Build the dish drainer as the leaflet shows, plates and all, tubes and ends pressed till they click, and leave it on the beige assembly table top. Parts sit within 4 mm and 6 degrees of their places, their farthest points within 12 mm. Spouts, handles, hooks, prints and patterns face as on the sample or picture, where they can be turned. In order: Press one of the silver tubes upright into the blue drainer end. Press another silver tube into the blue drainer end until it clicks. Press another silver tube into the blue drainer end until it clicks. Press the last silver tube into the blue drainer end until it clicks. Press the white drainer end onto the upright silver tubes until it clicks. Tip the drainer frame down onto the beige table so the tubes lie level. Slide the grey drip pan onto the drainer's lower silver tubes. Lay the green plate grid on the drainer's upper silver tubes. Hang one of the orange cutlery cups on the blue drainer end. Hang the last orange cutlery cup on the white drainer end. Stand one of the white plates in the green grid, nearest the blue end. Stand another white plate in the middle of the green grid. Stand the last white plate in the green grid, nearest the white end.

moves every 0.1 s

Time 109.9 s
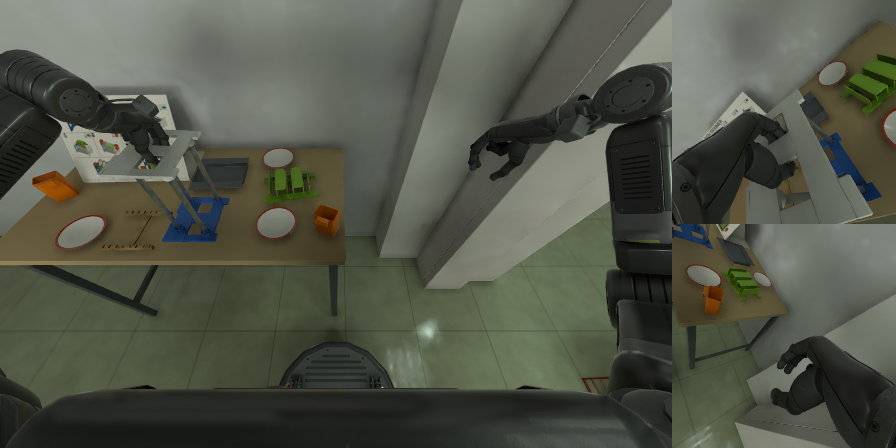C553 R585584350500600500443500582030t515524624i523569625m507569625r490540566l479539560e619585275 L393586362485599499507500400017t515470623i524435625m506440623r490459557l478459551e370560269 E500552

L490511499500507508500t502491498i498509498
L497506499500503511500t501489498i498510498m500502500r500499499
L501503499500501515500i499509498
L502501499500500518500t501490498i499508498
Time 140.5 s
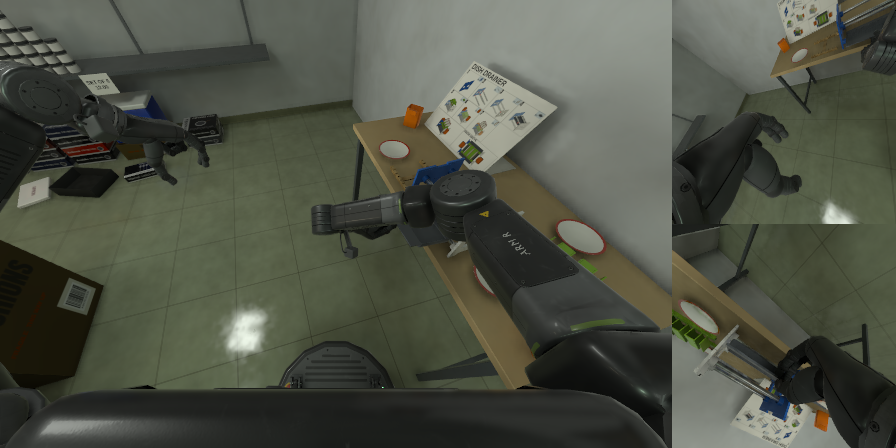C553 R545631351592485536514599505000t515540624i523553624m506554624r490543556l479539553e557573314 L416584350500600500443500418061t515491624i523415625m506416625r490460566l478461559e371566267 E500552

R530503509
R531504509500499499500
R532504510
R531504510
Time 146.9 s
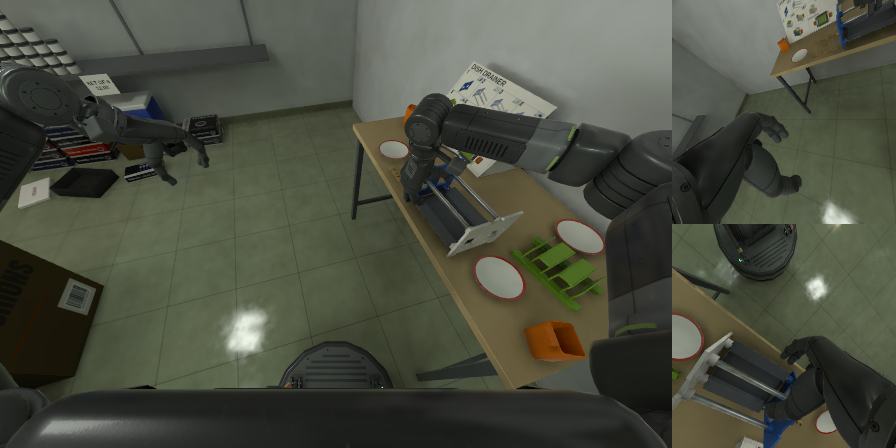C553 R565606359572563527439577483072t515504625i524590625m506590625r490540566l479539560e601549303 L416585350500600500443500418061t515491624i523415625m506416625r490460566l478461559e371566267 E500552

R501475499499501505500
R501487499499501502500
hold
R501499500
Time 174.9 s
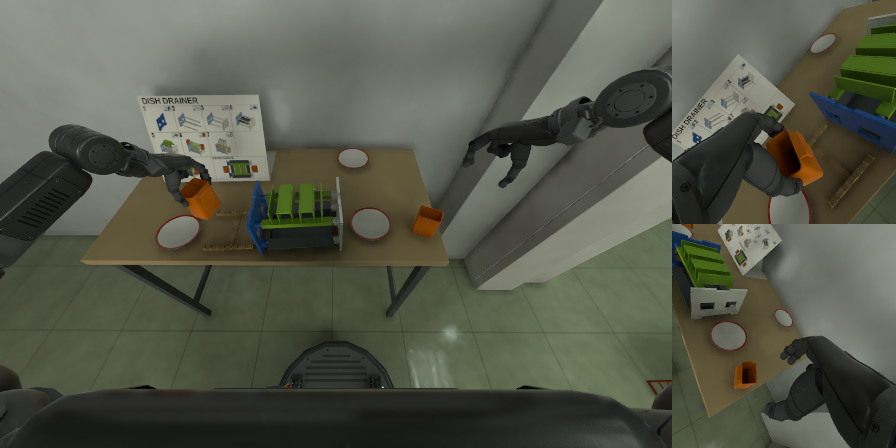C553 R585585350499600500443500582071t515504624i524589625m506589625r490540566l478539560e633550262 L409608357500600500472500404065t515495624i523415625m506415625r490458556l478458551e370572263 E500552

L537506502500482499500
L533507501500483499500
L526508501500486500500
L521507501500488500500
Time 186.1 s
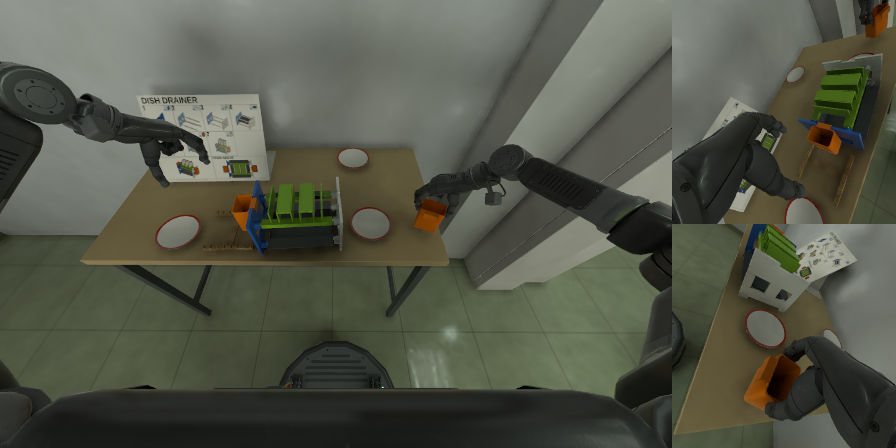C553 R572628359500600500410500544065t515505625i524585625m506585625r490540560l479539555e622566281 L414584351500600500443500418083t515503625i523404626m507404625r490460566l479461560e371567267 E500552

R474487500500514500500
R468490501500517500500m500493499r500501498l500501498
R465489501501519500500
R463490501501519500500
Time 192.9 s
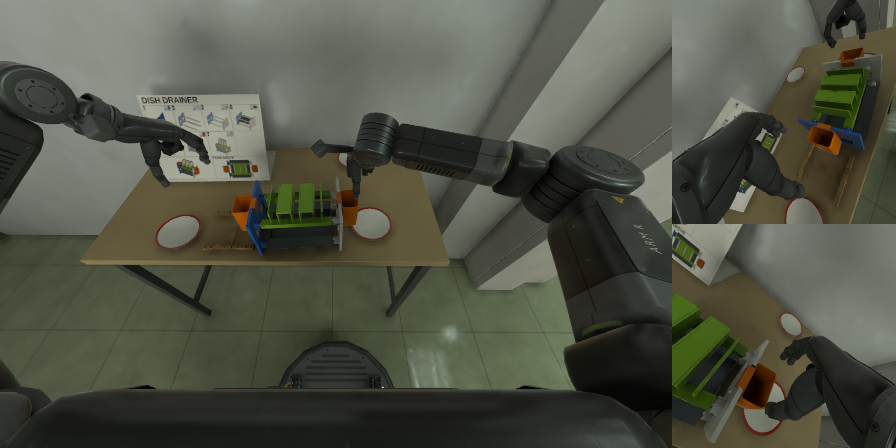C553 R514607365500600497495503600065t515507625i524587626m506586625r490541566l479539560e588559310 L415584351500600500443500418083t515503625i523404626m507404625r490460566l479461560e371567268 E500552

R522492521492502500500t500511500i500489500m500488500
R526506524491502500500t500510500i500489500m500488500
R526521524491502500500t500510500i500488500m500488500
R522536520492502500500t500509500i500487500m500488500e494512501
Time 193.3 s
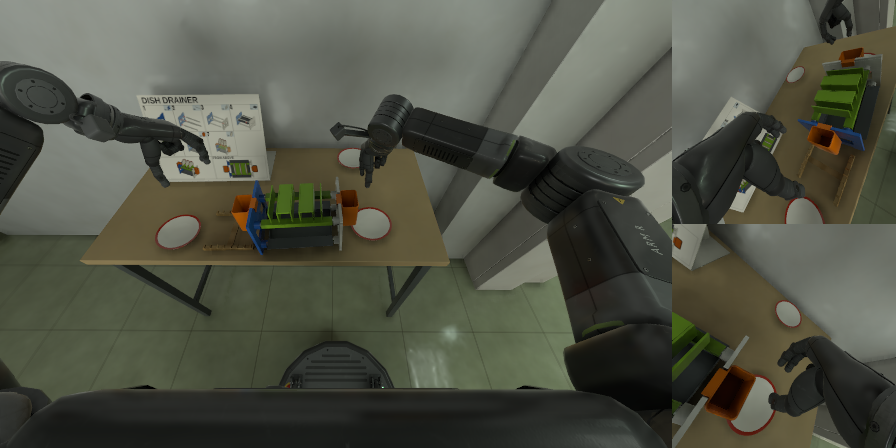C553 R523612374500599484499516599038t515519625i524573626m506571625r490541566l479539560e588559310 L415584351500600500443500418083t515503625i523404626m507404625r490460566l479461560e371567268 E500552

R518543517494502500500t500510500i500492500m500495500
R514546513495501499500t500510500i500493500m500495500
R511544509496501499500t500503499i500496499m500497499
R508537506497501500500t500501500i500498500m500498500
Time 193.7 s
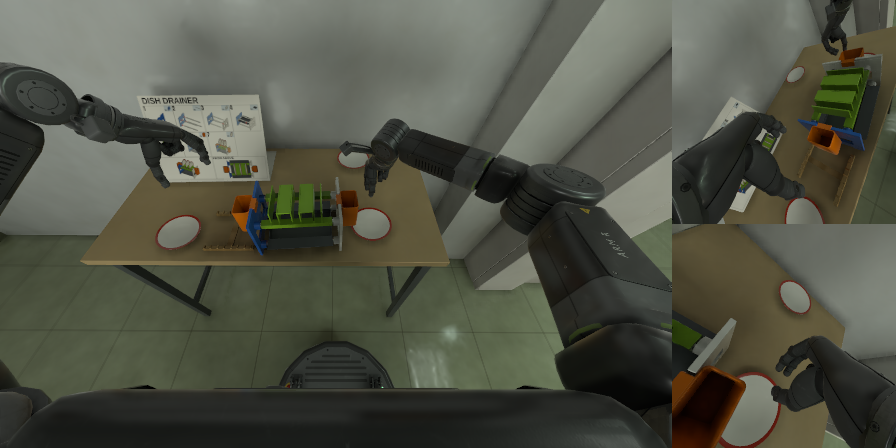C553 R529631379501597476501524597022t515528624i524564625m506565625r490541566l479539560e584567310 L415585351500600500443500418083t515503625i523404626m507404625r490460566l479461560e371567267 E500552

R507530504t500501500i500498500m500499500
R505522503499500500500t500508498i499496499m500497499r500500499l500501499
R504516502t500501500i500500499m500499500r500500501l500501500
R502510501t499500500i500502500
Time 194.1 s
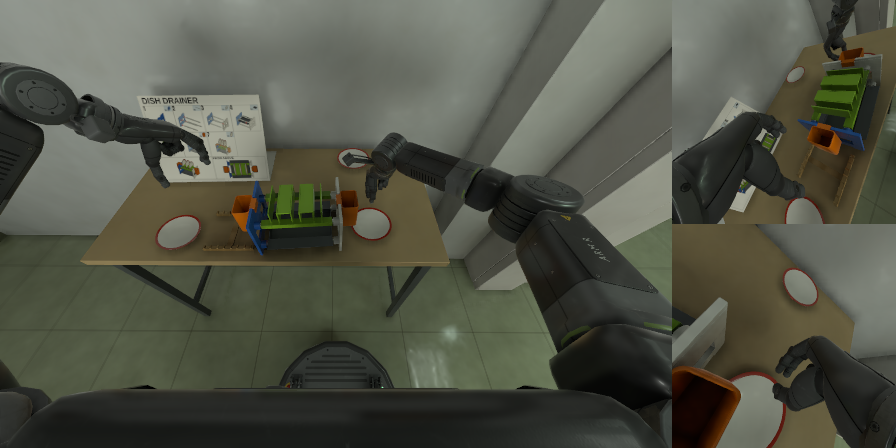C553 R530640381500597475501525597017t515531624i524562625m506563625r490540566l478539559e581572310 L415585351500600500443500418083t515503625i523404626m507404625r490460566l479461560e371567267 E500552

R501506500t500498501r500500501
R501503500m500501500
hold
R501499499
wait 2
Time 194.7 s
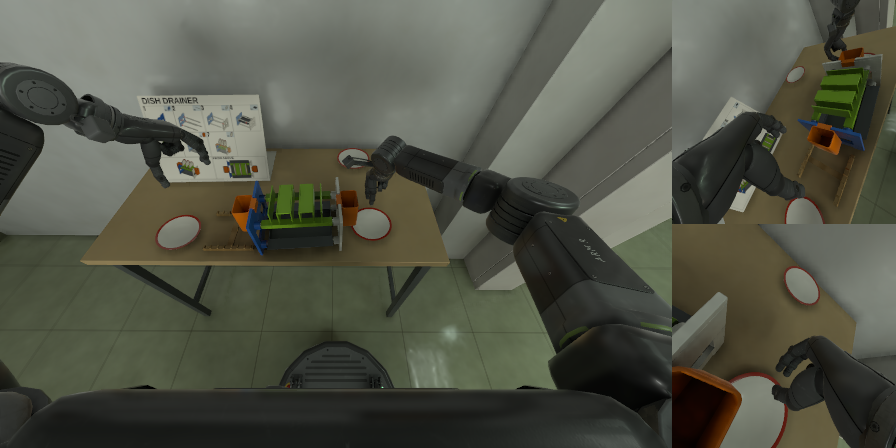C553 R530641381500597475501525597019t515530624i524564625m506564625r490540566l478540559e581573310 L415585351500600500443500418083t515503625i523404626m507404625r490460566l479461560e371567267 E500552

R501505499
R501512499499501501500e496503500
R501520498
R502521498
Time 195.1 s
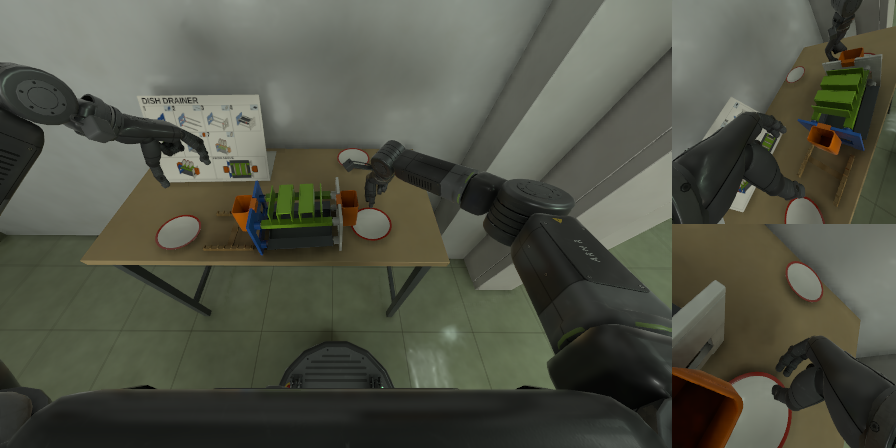C553 R530646381499597474501526597019t515530624i524564625m506564625r490540566l478540559e580574310 L415585351500600500443500418083t515503625i523404626m507404625r490460566l479461560e371567267 E500552

R501519497
R501514498
R500509498
R501507496
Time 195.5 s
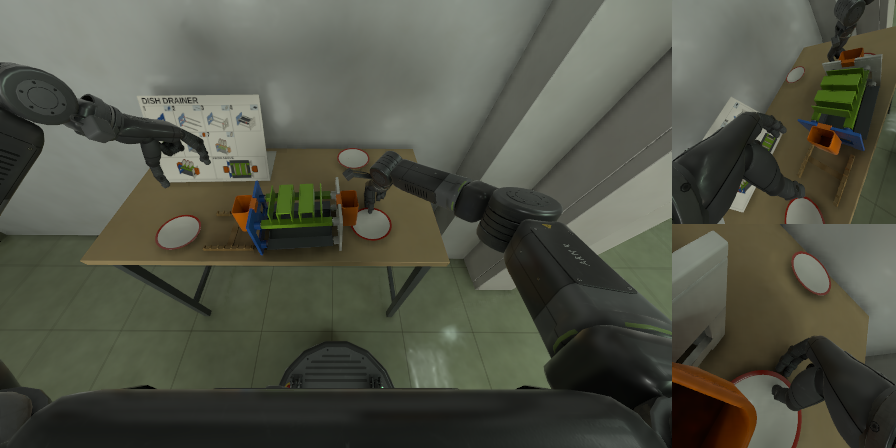C553 R530653380500596474501526596019t515530624i524564625m506564625r490540566l478540559e578578309 L415585351500600500443500418083t515503625i523404626m507404625r490460566l479461560e371567267 E500552

R501503495
R501503494
R502503495
hold
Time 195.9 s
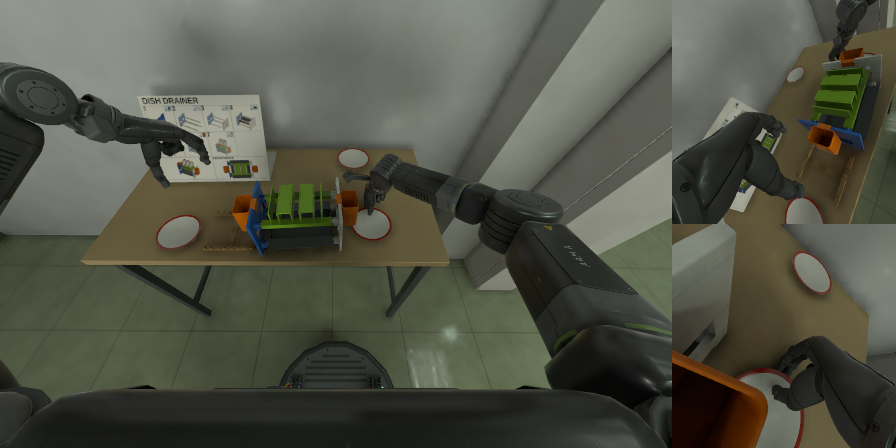C553 R530653379499597475501525597019t515530624i524563625m506564625r490540566l478540559e579578309 L415585351500600500443500418083t515503625i523404626m507404625r490460566l479461560e371567268 E500552

hold
R501503497t500503500i500499501m500498500
Rt500505500i500497501m500495500
Rt500505500i500497500
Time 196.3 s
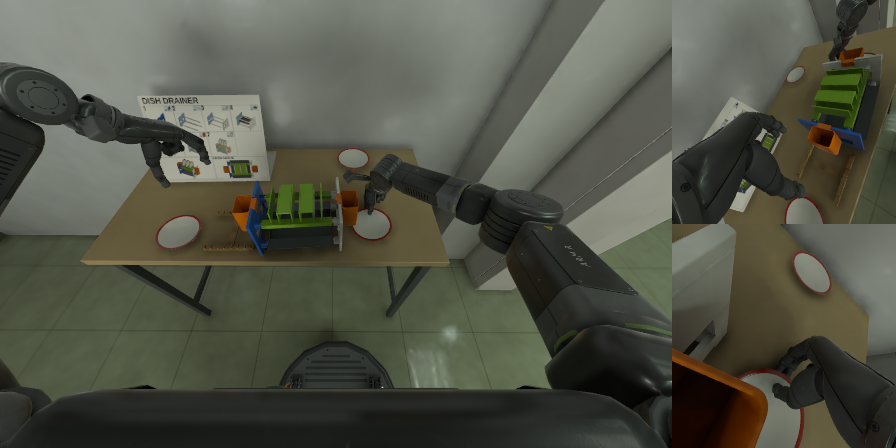C553 R530653379499597475501525597013t515533624i523560625m506561625r490540566l478540559e579579309 L415585351500600500443500418083t515503625i523404626m507404625r490460566l479461560e371567268 E500552

Rt500505500i500496500m500495500
Rt500499500i500501500m500495500
Rt500501500m500499500
Rt500508497i500499499m500498498r500500499
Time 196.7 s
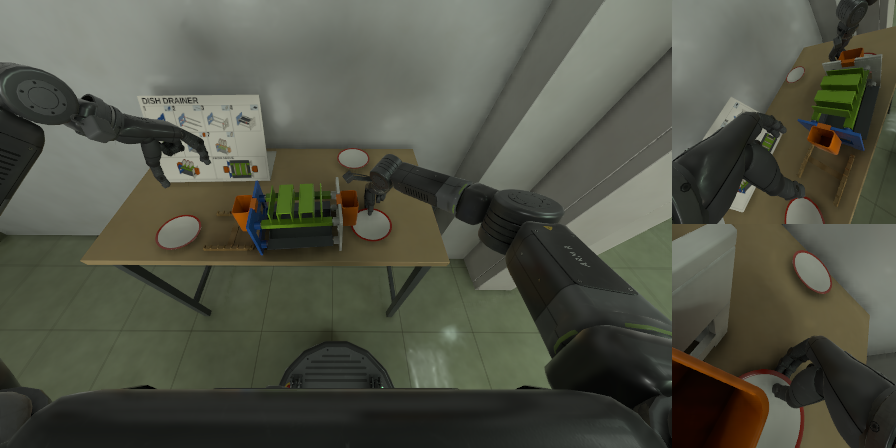C553 R530653379499597474501526597011t515532625i523559625m507558626r490540566l478540559e579579309 L415585351500600500443500418083t515503625i523404626m507404625r490460566l479461560e371567268 E500552

Rt501515496i500495499m499497498r500500497l501500498
R501501498t501509498i500497500m500498499
R501497501498500500500t501508498m500496499r500500497l501500497
R501492505496500500500t501509497i499496499m500495498r500500497
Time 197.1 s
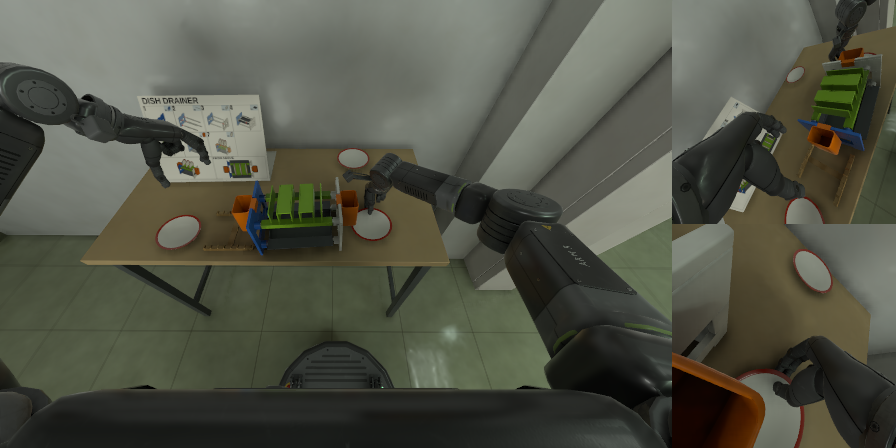C553 R530653379499596472501528596009t515535624i524559625m507559625r490540563l479540557e579578309 L415585351500600500443500418083t515503625i523404626m507404625r490460566l479461560e371567268 E500552

R501486509496500500500t501511496i499495498m499494497r500500497l500500498
R501482511497500500500t501512496i499494498m499494497r500500497l500500498
R501479513t501512496i499494498r500500497l500500498
R501476516502500500500t501512496m500494498l500501498
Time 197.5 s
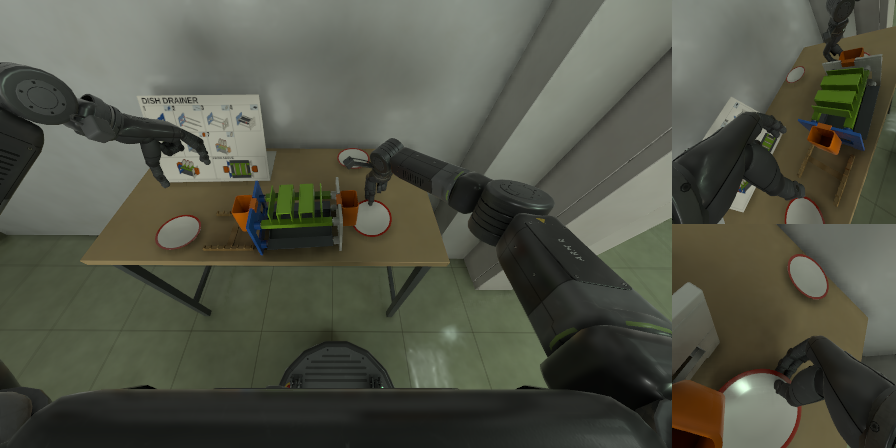C553 R531646384499595469501531595003t515538623i523556624m506556624r490540559l479540554e574575311 L415585351500600500443500418083t515503625i523404626m507404625r490460566l479461560e371567267 E500552

R501474517505500500500t501512496i499494498r500501498l500501498
R501475515507500500500t501512496l500501498
R502474509511500500500r500501498l500501498e515486500
R501476501515500500500
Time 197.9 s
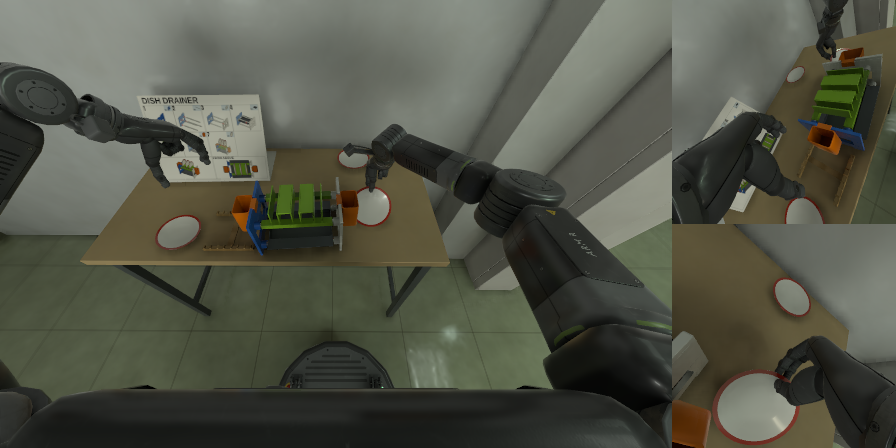C553 R531636390500598481501519598001t515539623i523555624m506555624r490541557l478541552e575571312 L415585351500600500443500418083t515503625i523404626m507404625r490460566l479461560e371567267 E500552

R501477494518500500500t501513495r499501499
R501479490519500500500r499501499
R501479489520500500500
R500480489520500500500
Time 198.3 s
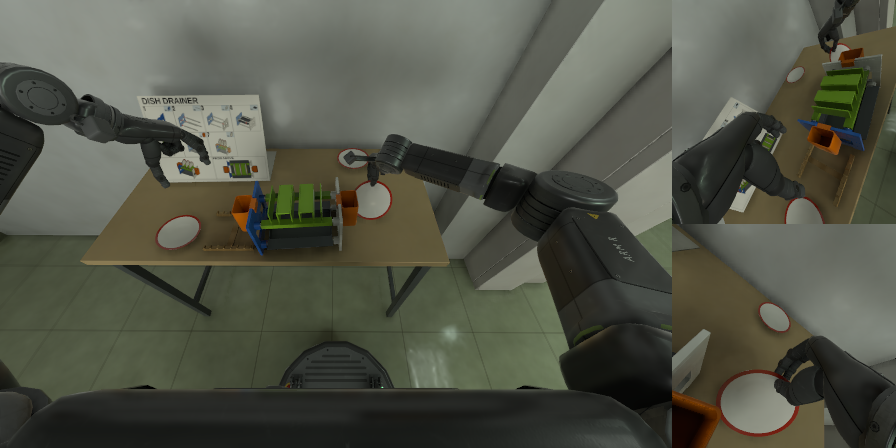C553 R531628388500600509501491600000t515539623i523555624m506555624r490542556l478542551e588568308 L415585351500600500443500418083t515503625i523404626m507404625r490460566l479461560e371567267 E500552

R500481488520500500500
R501480488519500500500
R501479488518500500500
R501476490517500500500e513500493
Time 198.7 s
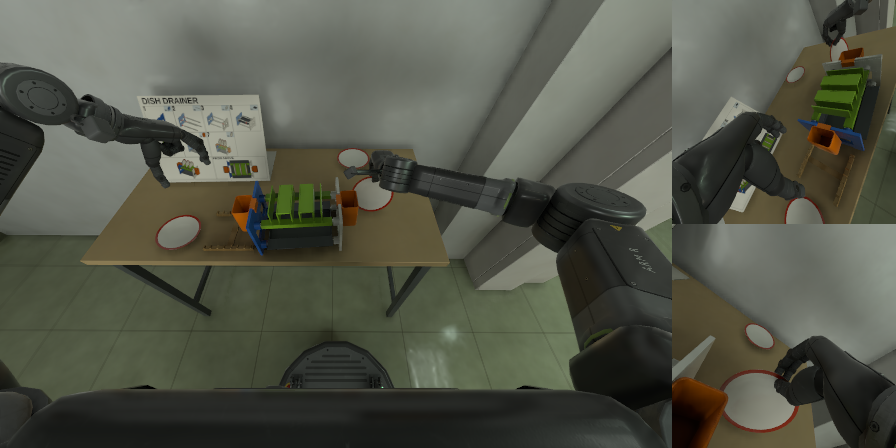C553 R530619384500594535501465594000t515539623i523555624m506554624r490542556l478542551e597570303 L415585351500600500443500418083t515503625i523404626m507404625r490460566l479461560e371567267 E500552

R501469493512497500500
R502460496508495501500
R502450499504492502500
R502446499502489503500e517472493
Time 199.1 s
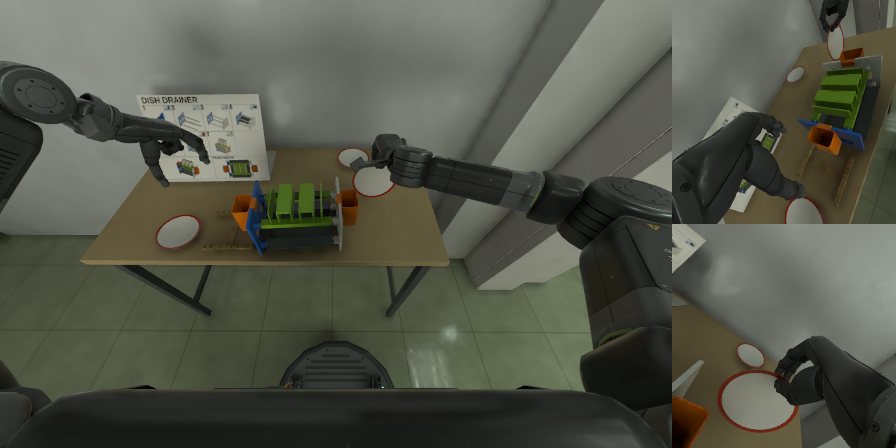C553 R531602384495590544495456590000t515539623i523555624m506554624r490542556l478542551e602565301 L415584351500600500443500418083t515503625i523404626m507404625r490460566l479461560e371567267 E500552

R502442499501487503500e516467493
R503442499500487503500e515468492
R502444499500488503500e514471491
R502448499500489503500e509473493
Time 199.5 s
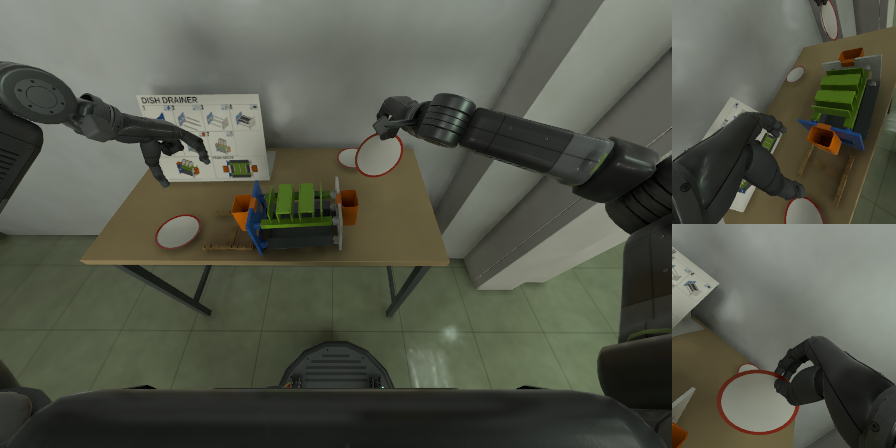C553 R530580384484589543481455587000t515539623i523555624m506554624r490542556l478542551e609552298 L415584351500600500443500418083t515503625i523404626m507404625r490460566l479461560e371567268 E500552

R502459499501491502500e505480495
R502471499501494502500e505486495
R502486499500497501500t500512496r500501499e502494498
Re500498500
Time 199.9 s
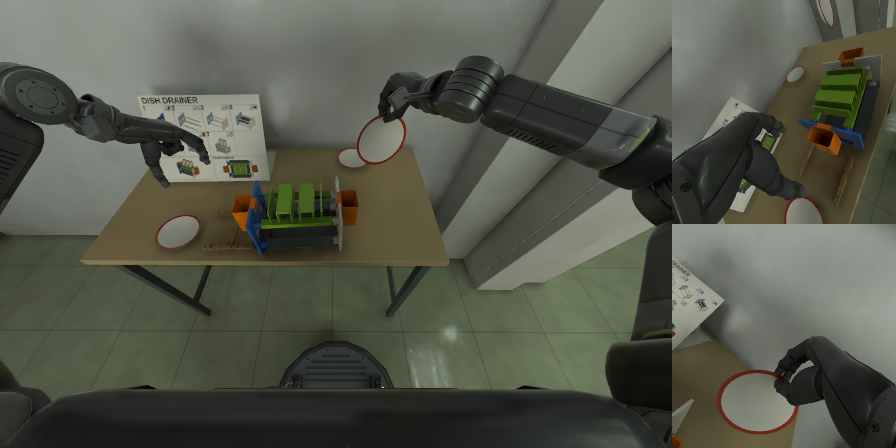C553 R531570384479589542475454585000t515539623i523555624m506554624r490543556l478542551e611546296 L415584351500600500443500418083t515503625i523404626m507404625r490460566l479461560e371567268 E500552

hold
hold
hold
Ri499495499l501499501
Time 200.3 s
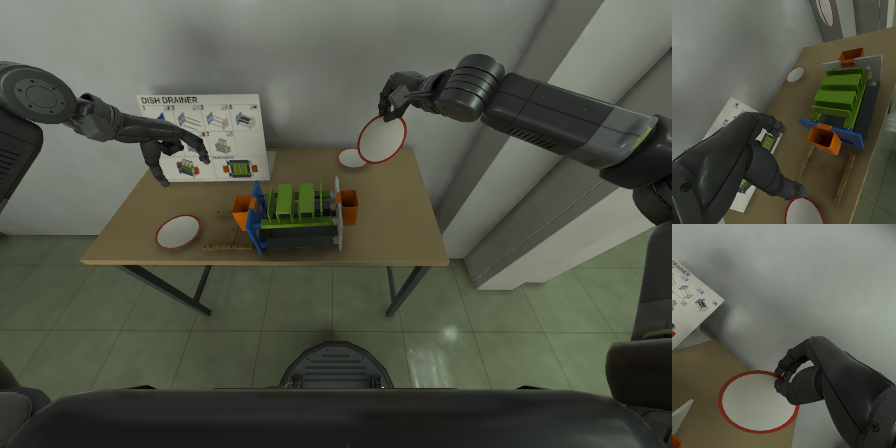C553 R531570384479589542475454585000t515539624i523555624m506554624r490543556l478542551e611546296 L415584351500600500443500418083t515503625i523404626m507404625r490460566l479461560e371567268 E500552

hold
Rt500513495i499495498
Rl501499501
Rt501513495
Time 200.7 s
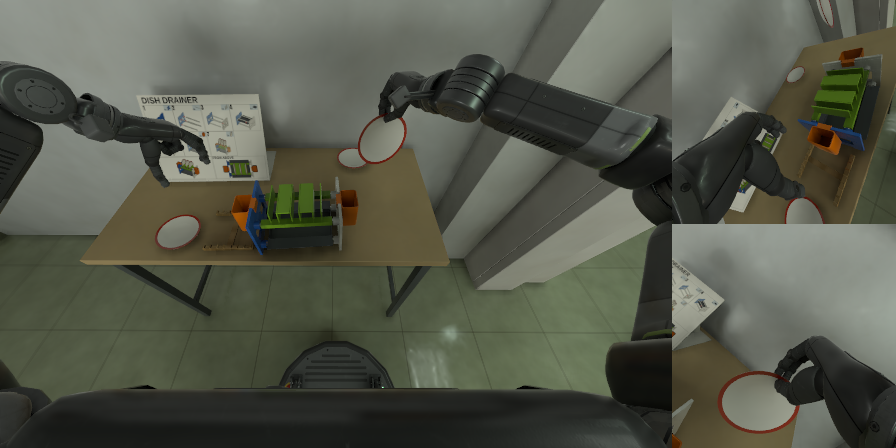C553 R531570384479589542475454585000t515539624i523554624m506554624r490543556l479540552e611546296 L415584351500600500443500418083t515503625i523404626m507404625r490460566l479461560e371567267 E500552

Rl501499501
hold
hold
hold
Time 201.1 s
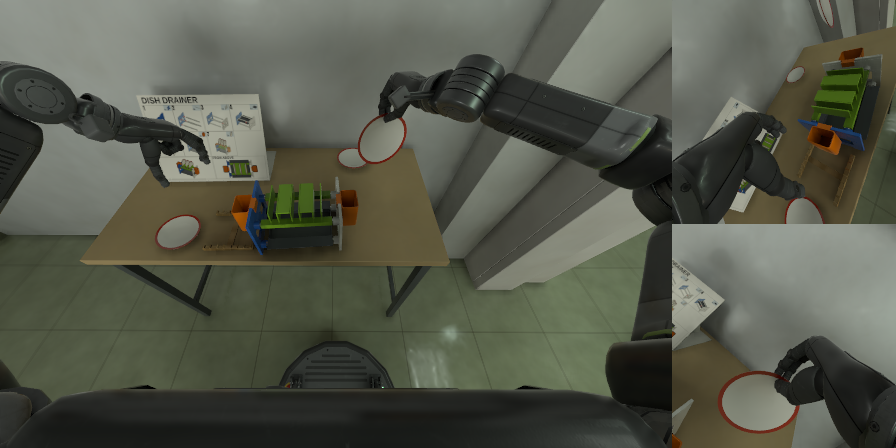C553 R531570384479589542475454585000t515539624i523554624m506554624r490543556l479540552e611546296 L415584351500600500443500418083t515503625i523404626m507404625r490460566l479461560e371567267 E500552

B503501503
B511504513
R500499500 B523508527
B535512541
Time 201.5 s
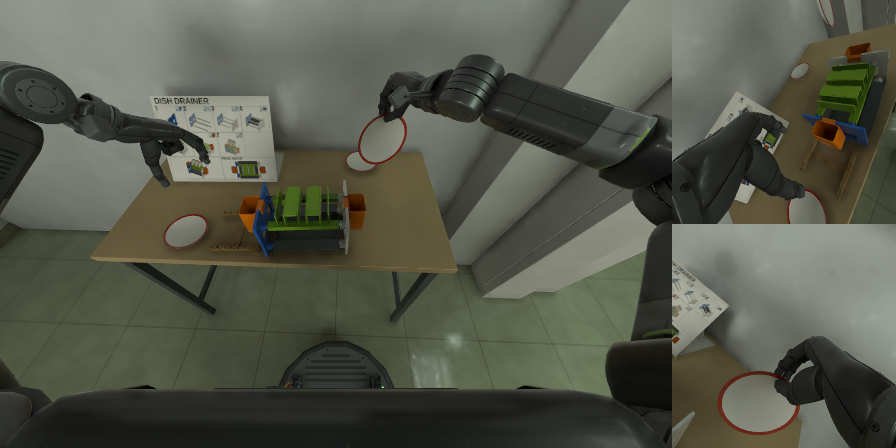C553 R530569384479588542475453585000t515539624i523554624m506555624r490543556l479540552e611546294 L414583351499600501443500418083t515503625i523404626m507404625r490460566l479461560e371568270 E500552

B546516552
B553519560
B558522566
B558522568
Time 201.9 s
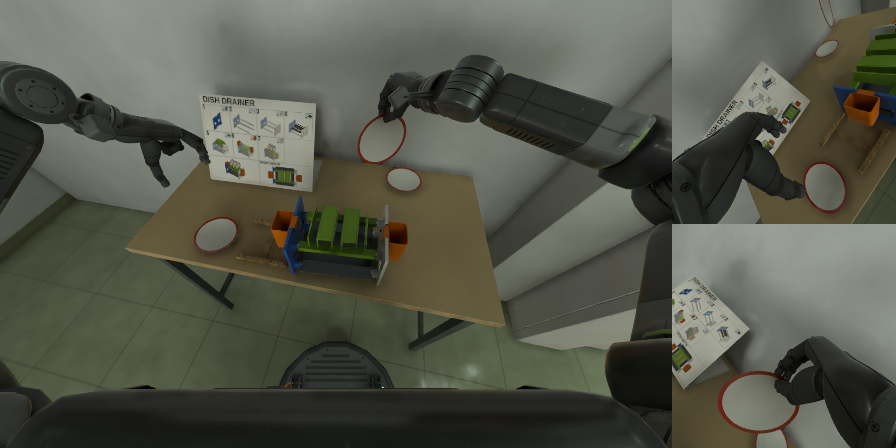C553 R530571384479589541475454585000t515539624i523554624m506555624r490543556l479540552e612546289 L414584351500600500443500418083t515503625i523404626m507404625r490460566l479461560e372567267 E500552

B556522567
B552520561
B545517552
B535512541
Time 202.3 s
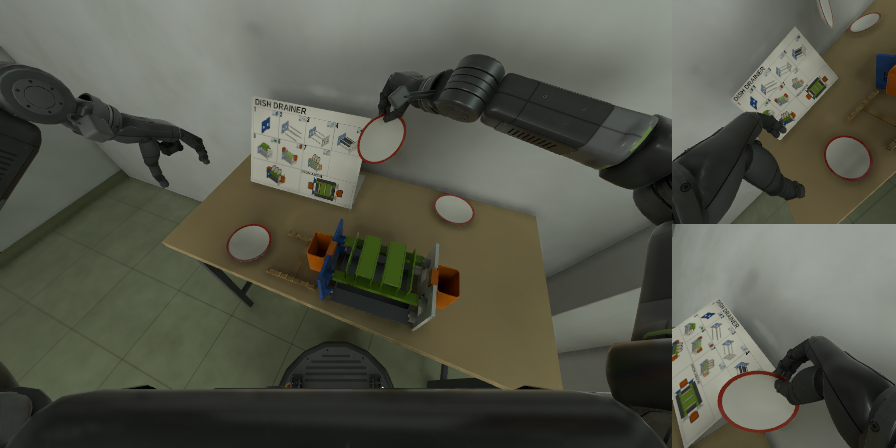C554 R531571383480589541475454585000t515539624i523554624m506555624r490543556l479540552e613546291 L415585350500600500443500418083t515503625i523404626m507404625r490460566l479461560e372567266 E500552

B523508528
B511504513
hold
hold
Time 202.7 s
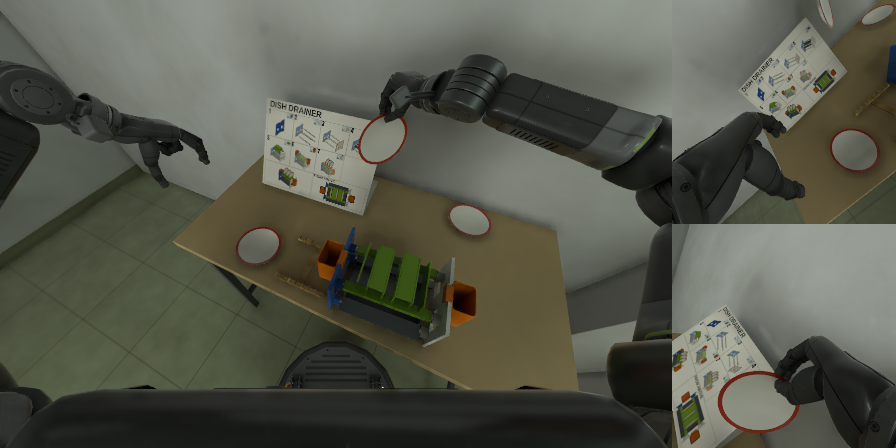C553 R531570383479588542475454585000t515539624i523554624m506555624r490543556l479540552e611546295 L415584350500600500443500418083t515503625i523404626m507404625r490460566l479461560e371567266 E500552

hold
hold
hold
hold
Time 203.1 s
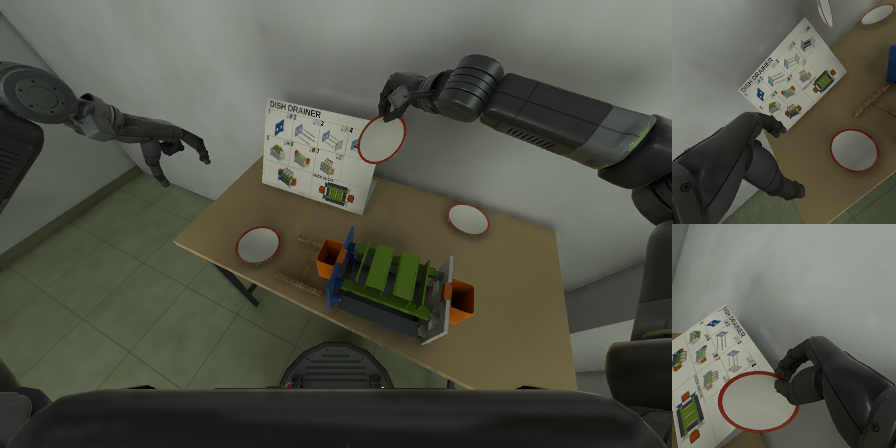C553 R531570384479589541475454585000t515539624i523554624m506555624r490543556l479540552e610546296 L415585351500600500443500418083t515503625i523404626m507404625r490460566l479461560e371567267 E500552

hold
hold
hold
hold
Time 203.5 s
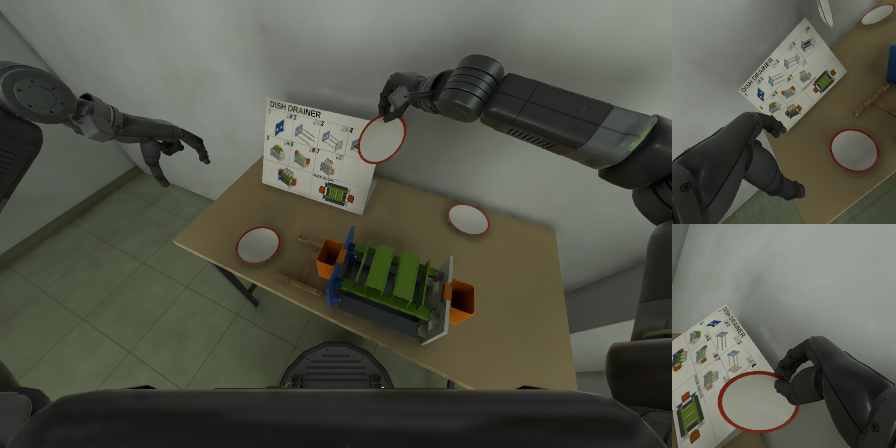C553 R531570384479589542475454585000t515539624i523554624m506555624r490543556l479540552e610546296 L415584351500600500443500418083t515503625i523404626m507404625r490460566l479461560e371567268 E500552

R499499491500497501500
R498498480500493502500
R497497465500489504500
R496497453500485505500
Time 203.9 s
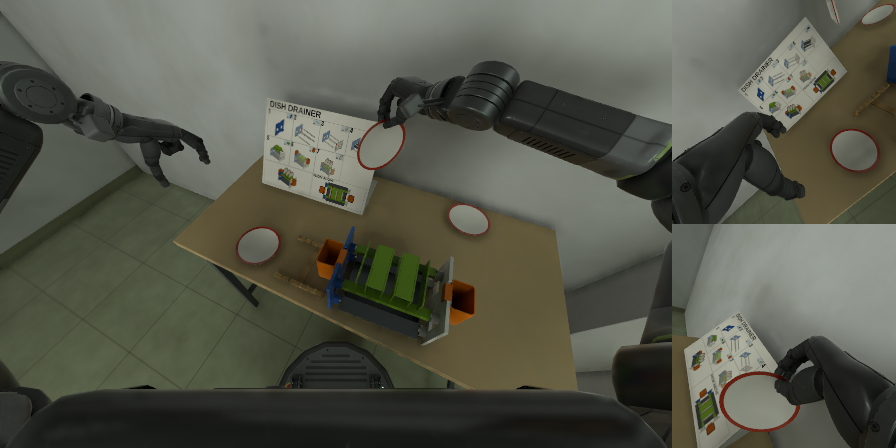C553 R529570374472588539467453582000t515539624i523554624m506555624r490543556l479540552e615547292 L415584351500600500443500418083t515503625i523404626m507404625r490460566l479461560e371567267 E500552

R495498446500483505500e524499472
R494498444499482505500
R494499444498481505500
R493501443498480505500
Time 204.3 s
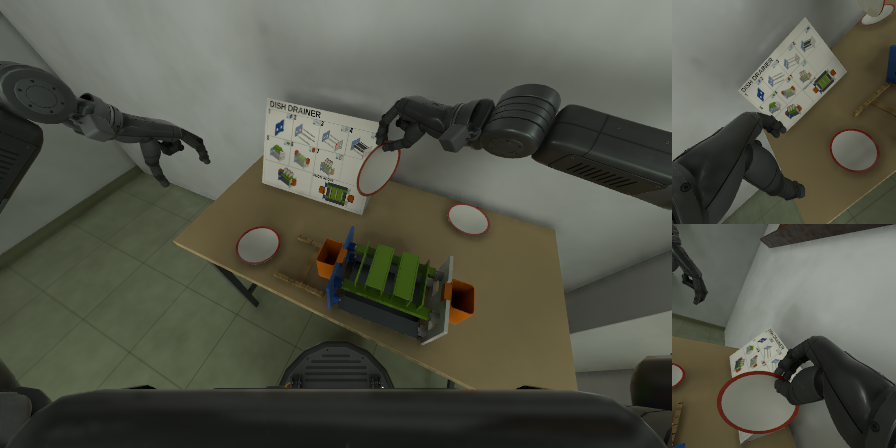C553 R526570351457586529451451572000t515539624i523554624m506555624r490543556l479540552e624547280 L415584351500600500443500418083t515503625i523404626m507404625r490460566l479461560e371567268 E500552

R493502443498480505500
R493503444497480505500
R493505446496480505500
R494507451496481505500
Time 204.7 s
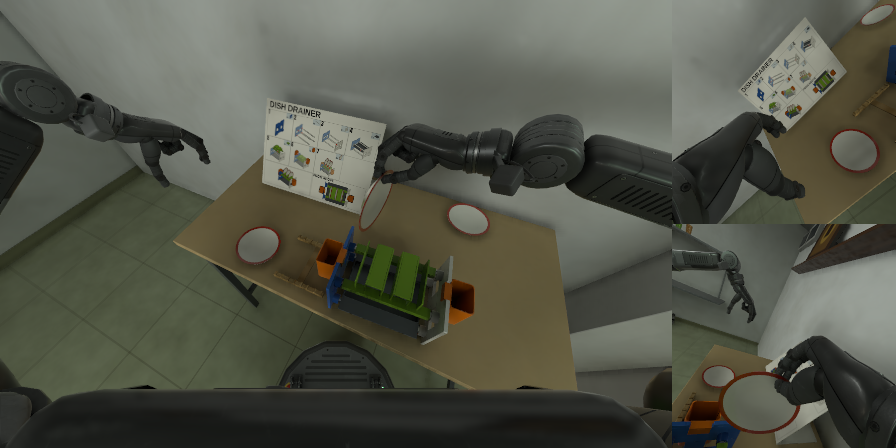C553 R522572329446583512436450558000t515539624i523554624m506555624r490543556l479540552e630549270 L414584351500600500443500418083t515503625i523404626m507404625r490460566l479461560e371567268 E500552

R494509458497483504500
R495509467498486503500
R496508476498489502500
R498506484498492501500
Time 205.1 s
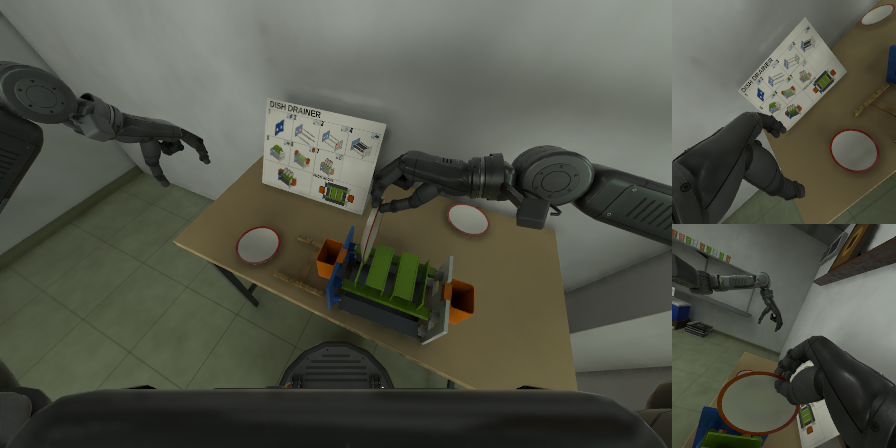C553 R520575316442581500429449548000t515539624i523554624m506555624r490543556l479540552e632553265 L415584351500600500443500418083t515503625i523404626m507404625r490460566l479461560e371567268 E500552

R499503489498494501500
R500502493499496501500
hold
R500500499
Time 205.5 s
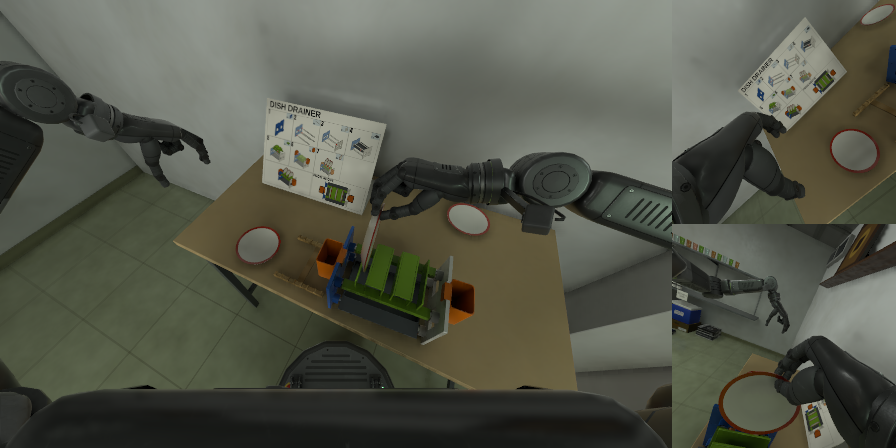C553 R520576313441581497427449545000t515539624i523554624m506555624r490543556l479540552e632554265 L415584351500600500443500418083t515503625i523404626m507404625r490460566l479461560e371567268 E500552

hold
R500499499
hold
hold
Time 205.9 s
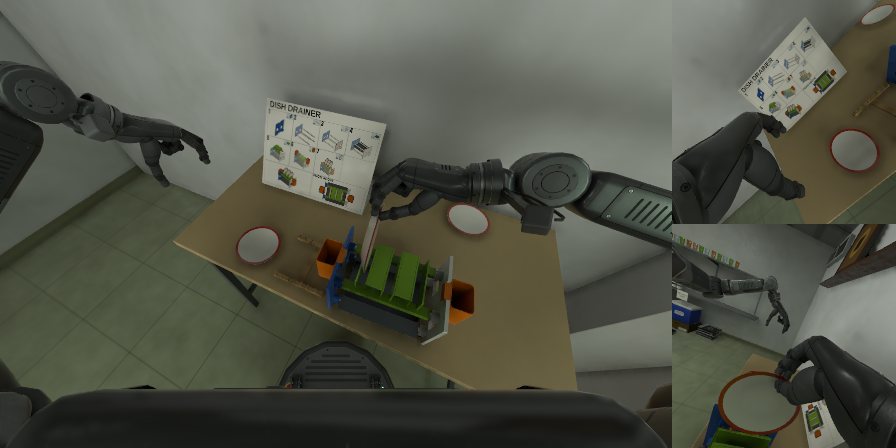C553 R520576313441581496427449545000t515539624i523554624m506555624r490543556l479540552e632554265 L415584351500600500443500418083t515503625i523404626m507404625r490460566l479461560e371567268 E500552

R500505500499500501500
R500511500
R500515500499500502500e499504500
R500515500499501502500
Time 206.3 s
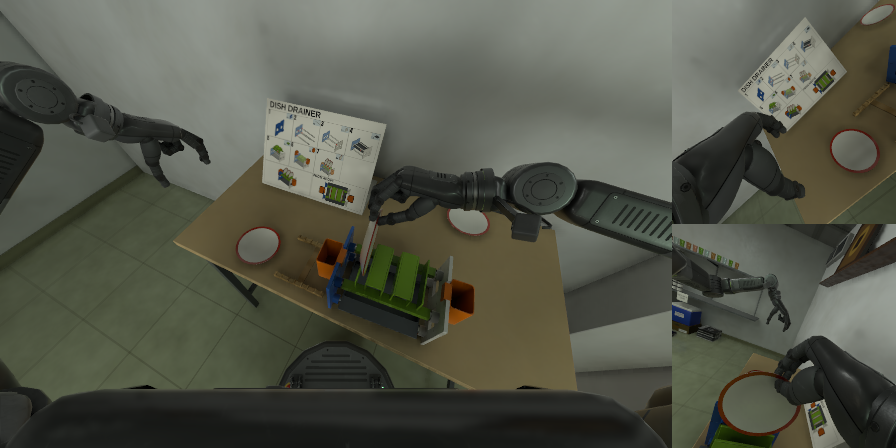C553 R519581314440580495428448546000t515539624i523554624m506555624r490543556l479540552e632556265 L415584351500600500443500418083t515503625i523404626m507404625r490460566l479461560e371568268 E500552

R501515500
R502514499
R502512498
R503512498
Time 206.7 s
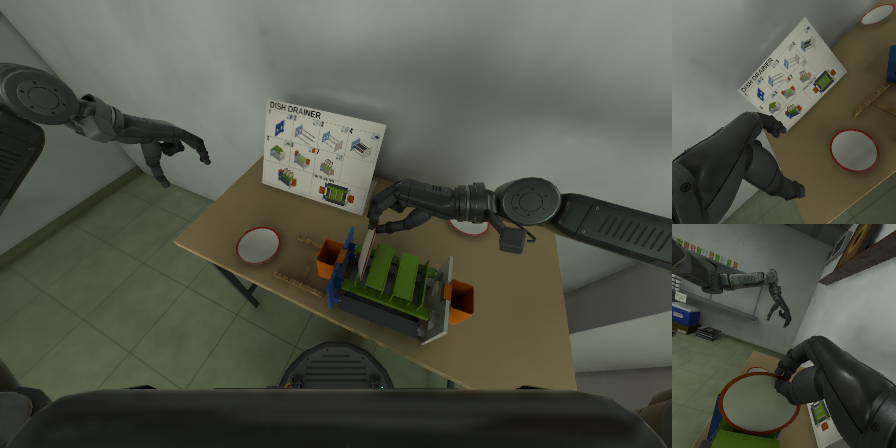C553 R520587313439579495428448546000t515539624i523554624m506555624r490543556l479540552e632558264 L415585351500600500443500418083t515503625i523404626m507404625r490460566l479461560e371568268 E500552

R503511499
R503511499
R503510499
R502511499
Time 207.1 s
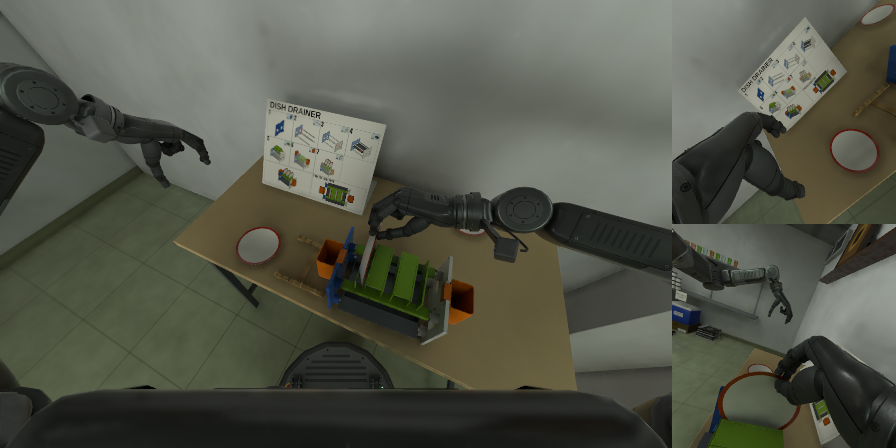C553 R521592313439579496428448546000t515539624i523554624m506555624r490543556l479540552e632560263 L414585351500600500443500418083t515503625i523404626m507404625r490460566l479461560e371568268 E500552

R501510499
R501510499
R501509499
R501508500
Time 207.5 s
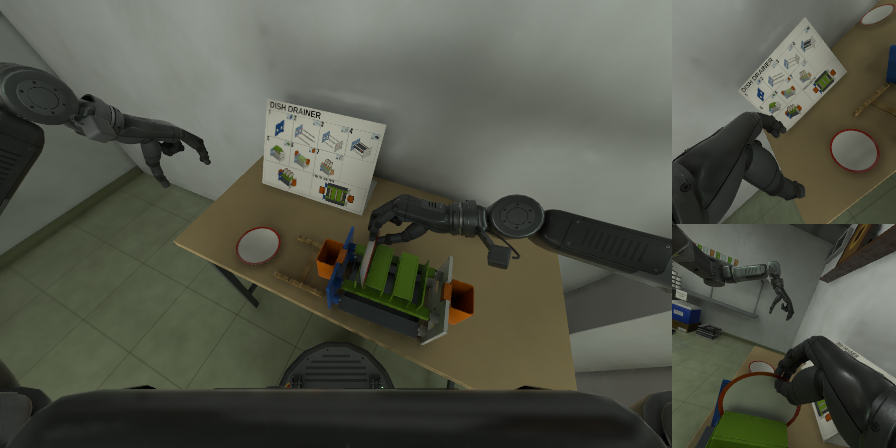C553 R521597313439579495428448546000t515539624i523554624m506555624r490543556l479540552e632562263 L414585351500600500443500418083t515503625i523404626m507404625r490460566l479461560e371568268 E500552

hold
hold
R500499499
hold
